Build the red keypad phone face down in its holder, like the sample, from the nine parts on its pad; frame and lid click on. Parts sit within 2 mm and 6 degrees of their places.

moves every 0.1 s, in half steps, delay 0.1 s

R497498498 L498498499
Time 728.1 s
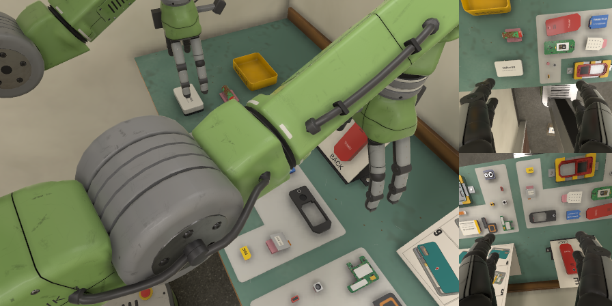C553 R544599325500600500468500595126t518426647i518574647m482574647r482426647e482551281 L471605392500600500532500405126t518574647i518426647m482426647r482574647e413565347

hold
hold
hold
R500498497
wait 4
R497500498 L498500496
R491502498500496500500t500506500i500494500m500494500r500506500 L498508499
R482506501500490500500t500512500i500489500m500489500r500511500 L496520502
R466514505500482500500t500511500i500489500m500489500r500511500 L492532507
R453522510500474500500t500509499i500489499m500490499r500511499 L493540510
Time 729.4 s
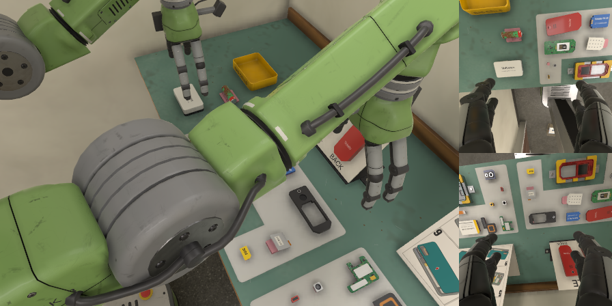C553 R540601326500600500462500592111t518437647i518564647m482564647r482436647e480553280 L471609393500600500532500405126t518574647i518426647m482426647r482574647e413568347

R442528512500468500500t500506500i500489500m500489500r500511500 L491544513
R436530513500464500500t500505500i500489500m500489500r500511500 L491546513
R436530513500462500500t500506500i500488500m500488500r500512500 L491544513
R436530513500462500500t500507500i500489498m500489498r500511498 L491544513
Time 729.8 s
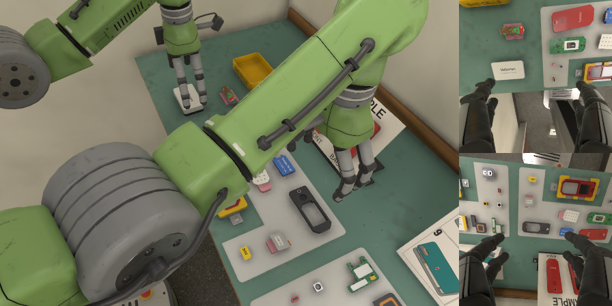C553 R529606329500600500442500582093t518443647i518552647m482553647r482448647e471560279 L470618396499600499532500405126t518574647i518426647m482426647r482574647e412573347

R437530511499464502500t500508500i500489494m500489494r500511494 L492534514
R437532511499464502500t500508500i500488487m500488488r500512487 L492524514
R436530513498464503500t500508498i500488486m500487486r500512486 L492512514
R436530513496464505500t500509494i500489490m500489490r500511490 L491504513
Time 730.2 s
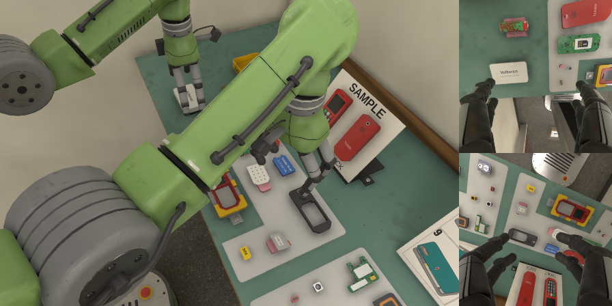C553 R516613331500600499423501563067t518453647i518536638m482537638r482464638e462565277 L468625399500600499532500405126t518574647i518426647m482426647r482574647e412575348

R436530513494464505500t500509491i500489495m500490495r500511495 L491500513
R438532514494462505500t500510488i500490499m500490499r500510499 L491498513
R438530514495462504500t500511489i500489499m500489499r500511499 L493498510
R436530513495464504500t500509493i500495500m500494499r500505500 L495498506
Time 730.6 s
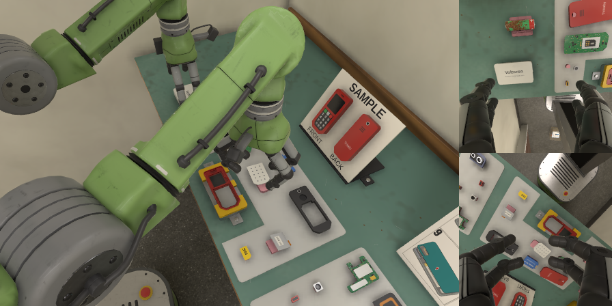C553 R503620335498600495408500540042t518466635i518524631m482524631r482476631e457567277 L466625402500600500532500405126t518574647i518426647m482426647r482574647e412576349

R436530513493464502500t500508497i500495500m500494500r500505500 L498498503
R436530513493464502500t500507499i500496500m500496500r500504500 L497498500
R436530513494464501500t500510500i500496500m500496500r500504500
R436530513494464501500t500503499i500496498m500496498r500504498
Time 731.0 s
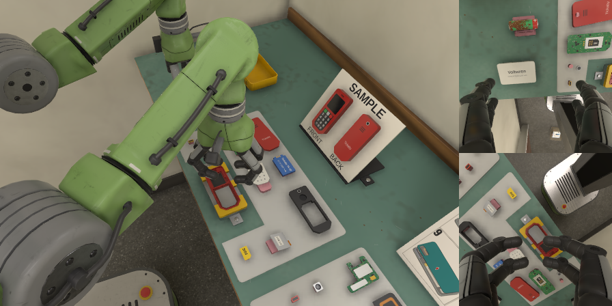C553 R488627338499599489401500511023t518478631i518517631m482516631r482483631e451569278 L466626403500600500532500405126t518574647i518426647m482426647r482574647e412576349

R436530513494462501500t500509496i500485492m500485492r500515492
R436530513494462501500t500503500i500499500m500500501r500501500
R436530513493464500500t500501500i500500501m500500501r500500501
R442528512493468500500t500501502i500507504m500507504r500493504
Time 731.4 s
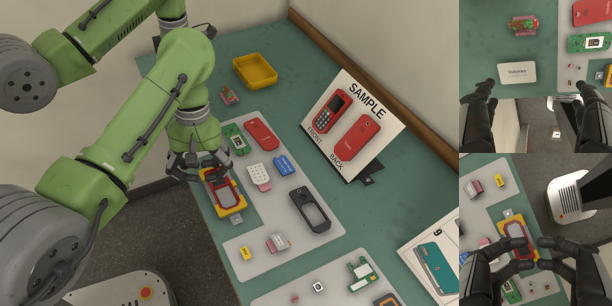C553 R475634341503599483401500484012t518483630i518511629m482511629r482489629e445571279 L466626403500600500532500405126t518574647i518426647m482426647r482574647e412576349

R453522510496474499500t500501501
R464516506496480499500m500503501
R477510501497488500500
R489504502500494500500
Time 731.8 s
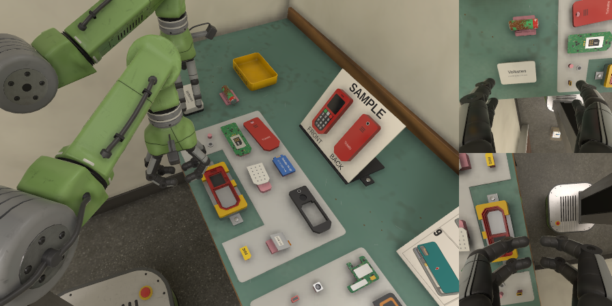C553 R467638343506598480405500469014t518484631i518515630m482515631r482485630e442572281 L466626403500600500532500405126t518574647i518426647m482426647r482574647e412576349

R496500499500498500500
hold
hold
hold
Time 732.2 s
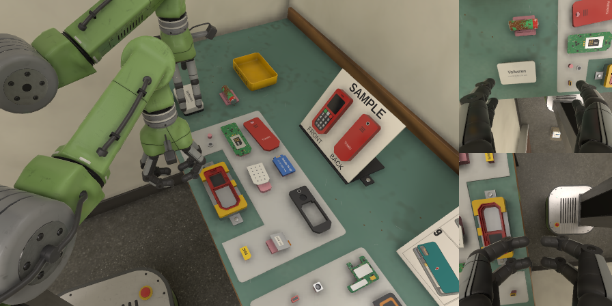C553 R467638343506598480405500468015t518484631i518515630m482515631r482485630e441572281 L466626403500600500532500405126t518574647i518426647m482426647r482574647e412576349

hold
hold
R498498496 L498496496
Le500506500
Re500494500
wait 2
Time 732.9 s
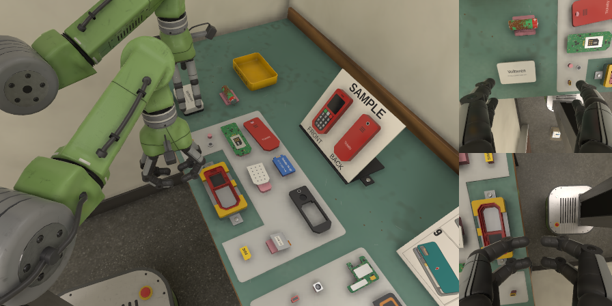C553 R467637343506598480405500468015t518484631i518515630m482515631r482485630e441571281 L466625403500600500532500405126t518574647i518426647m482426647r482574647e412576349

B501501501
B507506505
B518516513
B529527521
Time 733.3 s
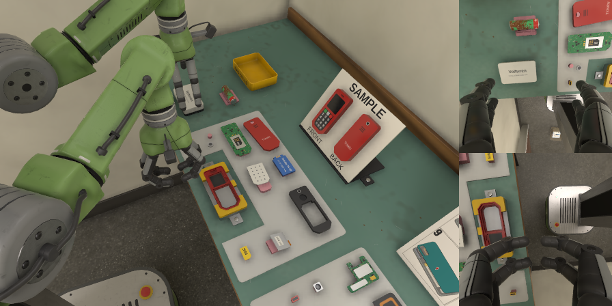C553 R467637346507598481406500467015t518484631i518515630m482515631r482485630e444571285 L465624406500600501534500406126t518574647i518426647m482426647r482574647e413576353

B535534526
B536534526
B531529522
B520519515
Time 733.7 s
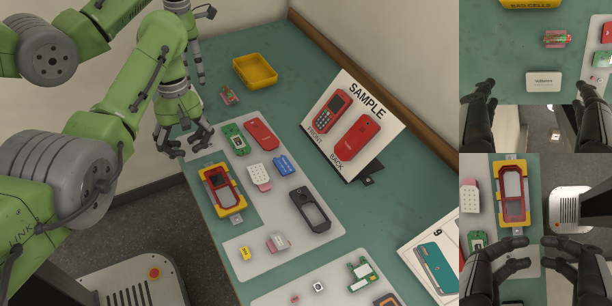C553 R473638371508598480408499460015t518484631i518515630m482515631r482485630e452571306 L467627432499600499540499408126t518574647i518426647m482426647r482574647e417576372

hold
hold
hold
hold
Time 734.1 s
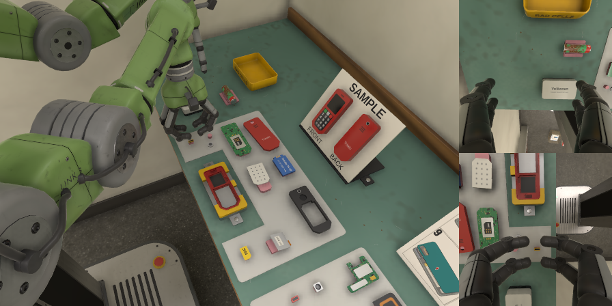C553 R472637372509598481409500459015t518484631i518515630m482515631r482485630e453571308 L465625432500600500541500409126t518574647i518426647m482426647r482574647e417576373

L505506510
hold
hold
hold
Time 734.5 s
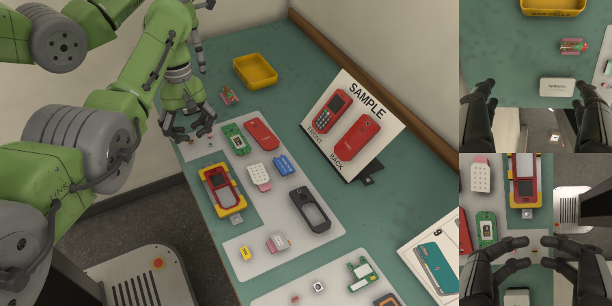C553 R472638373508598481409500459015t518484631i518515630m482515631r482485630e453571309 L466626433500600500541500409126t518574647i518426647m482426647r482574647e417576374

hold
hold
R498506496
R500516500
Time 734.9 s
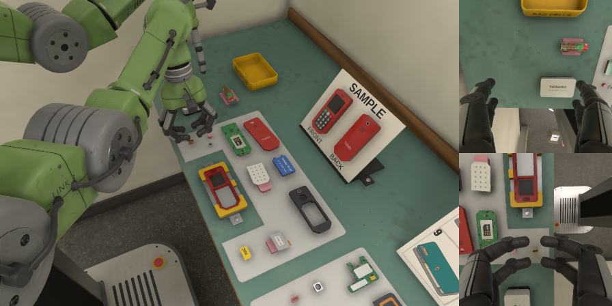C553 R472638372508598481409500459015t518484631i518515630m482515631r482485630e453571309 L465625432500600500541500409126t518574647i518426647m482426647r482574647e417576374

R500528500
R497536497
R496536496
R497532494
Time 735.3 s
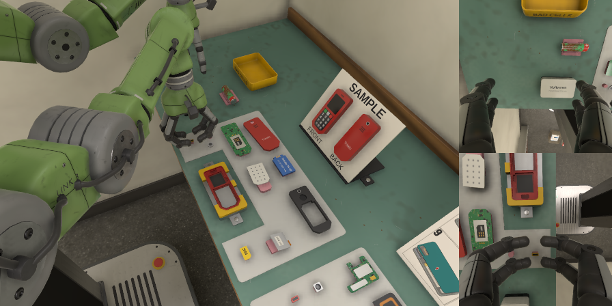C553 R472644373508598480409499459015t518484631i518515630m482515631r482485630e453574309 L466625433500600500541500409126t518574647i518426647m482426647r482574647e417576374

R498520496
R500510497
R500502500
hold
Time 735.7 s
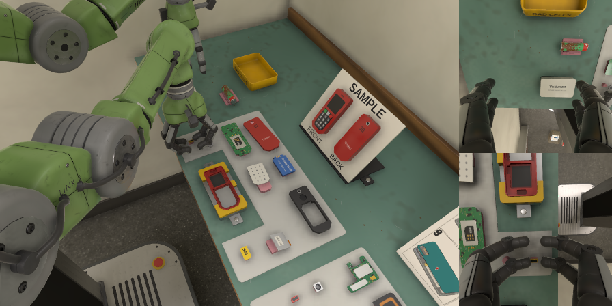C553 R472648372508598481409500459015t518484631i518515630m482515631r482485630e453575309 L465625433500600500541500409126t518574647i518426647m482426647r482574647e417576374

hold
hold
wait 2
R499498499
R501500501501498499500
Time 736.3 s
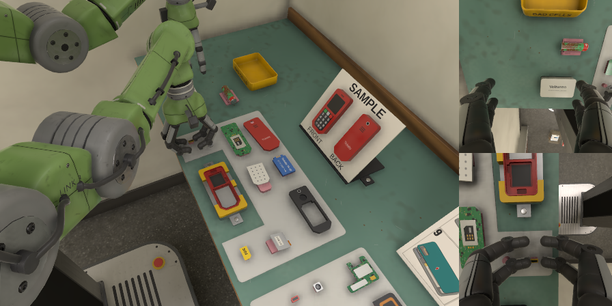C553 R472648373508598481409500459015t518484631i518515630m482515631r482485630e453575309 L465625433500600500541500409126t518574647i518426647m482426647r482574647e417576374

R502502504
hold
hold
hold
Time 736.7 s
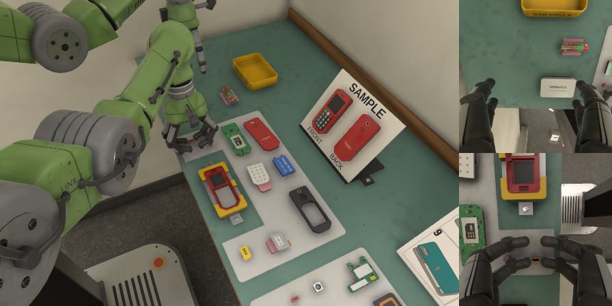C553 R472649373509598482409501458015t518484631i518515630m482515631r482485630e453575310 L465625433500600500541500409126t518574647i518426647m482426647r482574647e417576374

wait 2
Rt500506500i500495500m500495500r500505500
hold
Rm500495500
Rt500504500i500495500m500499500r500501500
Rt500503500i500495500r500500499
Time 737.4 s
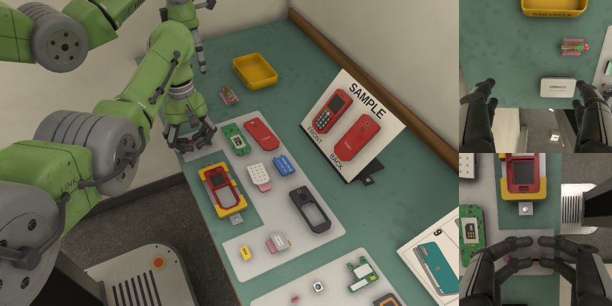C553 R472649373509598482409501458004t518490631i518510630m482512631r482488631e453575310 L465625433500600500541500409126t518574647i518426647m482426647r482574647e417576374

Rt500503500i500495500m500500499
Rt500504500i500496500
Rt500500499i500499499m500497498r500503499
R501496493t500500498i500498498m500495498r500504499
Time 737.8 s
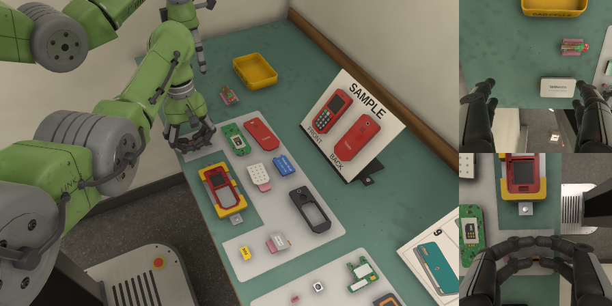C553 R472649373509598482409500458000t518493631i518507631m482512631r482488630e453575310 L465625433500600500541500409126t518574647i518426647m482426647r482574647e417576374

R506492484t500500498
R518486465t500502499i500497498m500494498r500505498
R534478442t500501500i500498499m500495498r500505498
R544478427m500496498r500504498
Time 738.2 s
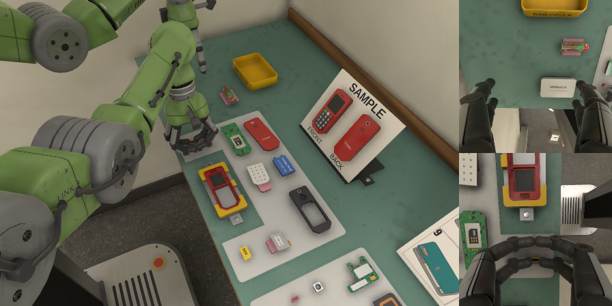C553 R476646367509598482409501458000t518493630i518506630m482512631r482487631e454576303 L465625433500600500541500409126t518574647i518426647m482426647r482574647e417576374

R548486420
R543498426497500500500
R535506440
R523510459
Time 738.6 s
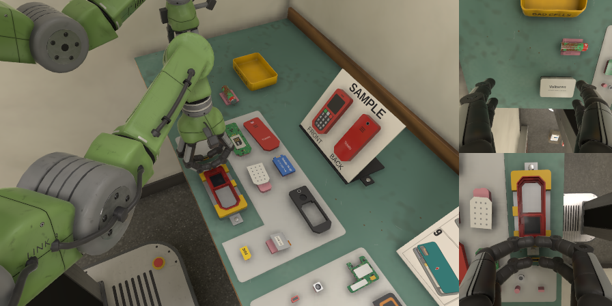C553 R484645353508598482409500458000t518493630i518506630m482512631r482487631e454577291 L465625433500600500541500409126t518574647i518426647m482426647r482574647e417576374

R513508477
R505506488
hold
hold
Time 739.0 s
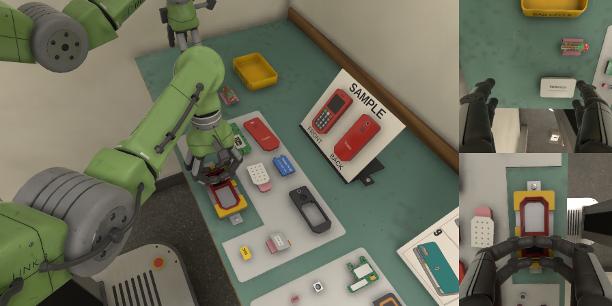C553 R487646349509598481409500458000t518493630i518506630m482512631r482487631e454578289 L465625433500600500541500409126t518574647i518426647m482426647r482574647e417576374

R499500499
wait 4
R499500499
R499500499500498500500
R499502499500496500500
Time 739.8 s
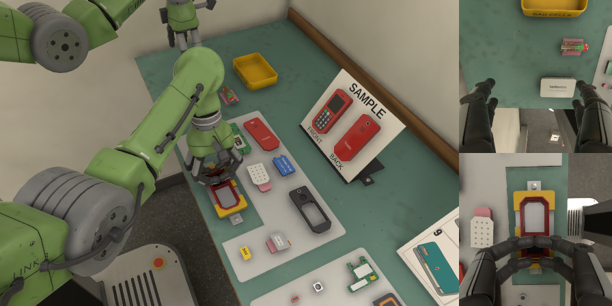C553 R487647349509598481409500458000t518493630i518506630m482512631r482487631e454578290 L465625433500600500541500409126t518574647i518426647m482426647r482574647e417576374

hold
R500500497
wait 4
Rt500500499i500499499m500497498
Rt500497500i500504500m500500499r500501499
Rt500493500i500508500m500503499r500498499
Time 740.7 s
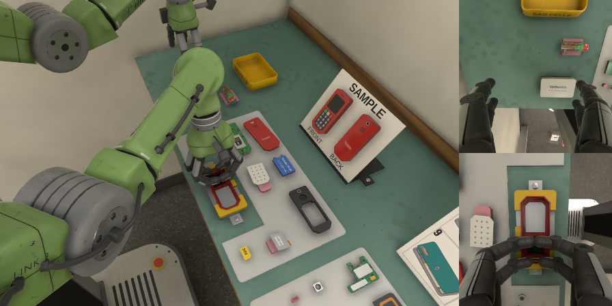C553 R487647349509598481410500457000t518492630i518506630m482512631r482487631e454578290 L465625433500600500541500409126t518574647i518426647m482426647r482574647e417576374

Rt500493501i500509501m500504500r500497500
hold
Rm500502500r500498500
Rt500499500
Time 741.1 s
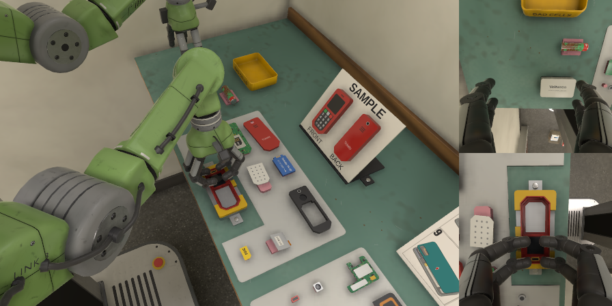C553 R487647349509598481410500457014t518485631i518515631m482515631r482485631e454578290 L465625433500600500541500409126t518574647i518426647m482426647r482574647e417576374

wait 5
R499496499t500495500i500506500m500505500r500495500
R500492497t500491500i500509500m500508500r500491500
R501488496501496501500r500492500
R505486491502492504500t500496500m500505500
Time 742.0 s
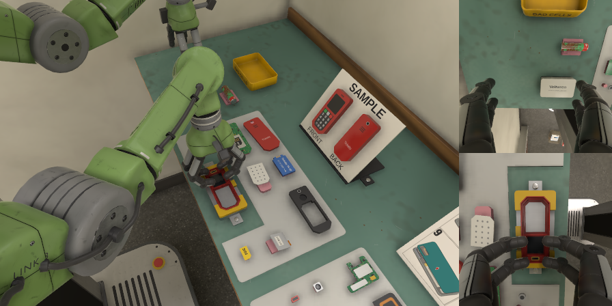C553 R487646349509598481410500456029t518477631i518522631m482522631r482478631e454578289 L465625433500600500541500409126t518574647i518426647m482426647r482574647e417576374

R510488482503482508500
R517492472505474510500
R521496468505468512500
R522498466506466514500
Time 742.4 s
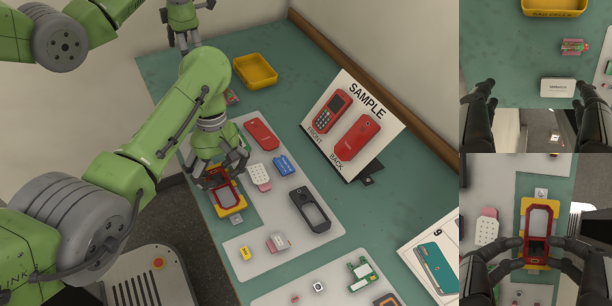C553 R490644345505599485419495441032t518476631i518524631m482524631r482476631e453577285 L465625433500600500541500409126t518574647i518426647m482426647r482574647e417576374

R522500466506466514500
R522500466506466514500
R522498466504466514500
R524498468504466514500
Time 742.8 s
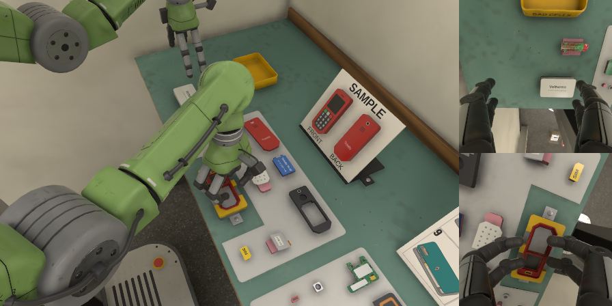C553 R495644339498599490435491425032t518476631i518524631m482524631r482476631e454576281 L465625433500600500541500409126t518574647i518426647m482426647r482574647e417576374

R522500466505464515500
R522500466506464514500
R522498466506466514500
R522500466506466514500e514482502 Le500502500
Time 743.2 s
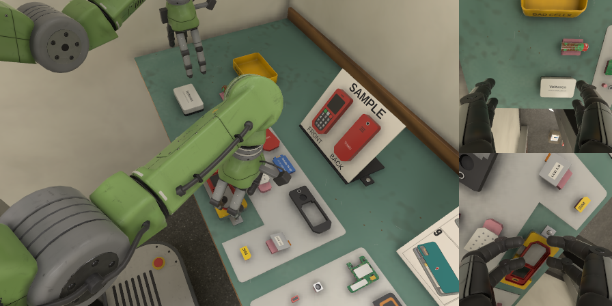C553 R499644332490599492458488410032t518476631i518524631m482524631r482476631e455575280 L465625433500600500541500409126t518574647i518426647m482426647r482574647e417576374

R524500468506464514500
R524500468504464514500
R524498468504466514500
R524498468506466514500
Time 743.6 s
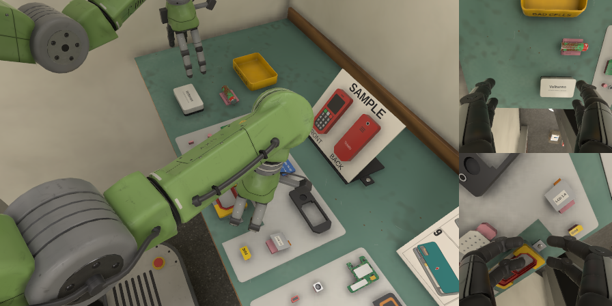C553 R504644326481598492483489402032t518476631i518524631m482524631r482476631e459571281 L465625433500600500541500409126t518574647i518426647m482426647r482574647e417576374

R522498469506464514500
R521500468505464515500
R521500468505466515500
R522500466505466512500
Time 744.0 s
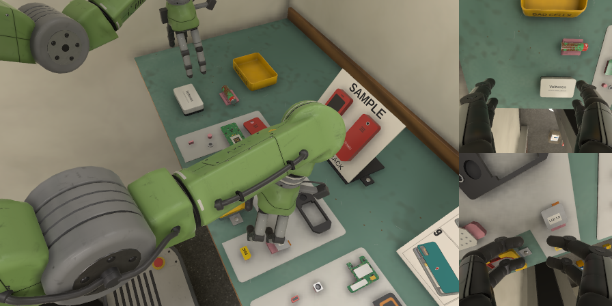C553 R509644319472596491509493401032t518476631i518524631m482524631r482476631e465568283 L465625433500600500541500409126t518574647i518426647m482426647r482574647e417576374

R522498469505466512500
R520498472505468512500
R517500475505474510500
R512500481503480508500
